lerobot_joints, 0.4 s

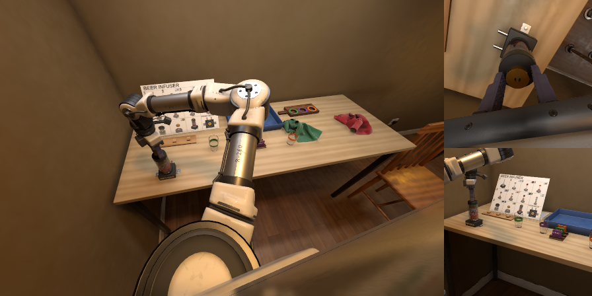R joints 39 107 -97 106 -75 78 124, 715 120 172, 0 1 -100, -86 -51 0, 40. Torso joints 674. Camera 244 -24 663, 63 -20 -75, -30 -95 0
{"j1.pos": 38.5, "j2.pos": 107.4, "j3.pos": -97.3, "j4.pos": 105.8, "j5.pos": -74.8, "j6.pos": 78.2, "j7.pos": 124.1, "grip.pos": 36, "t1.pos": 674.1}

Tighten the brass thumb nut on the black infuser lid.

{"j1.pos": 39.2, "j2.pos": 103.2, "j3.pos": -94.0, "j4.pos": 105.8, "j5.pos": -78.2, "j6.pos": 82.3, "j7.pos": 74.1, "grip.pos": 36, "t1.pos": 672.7}
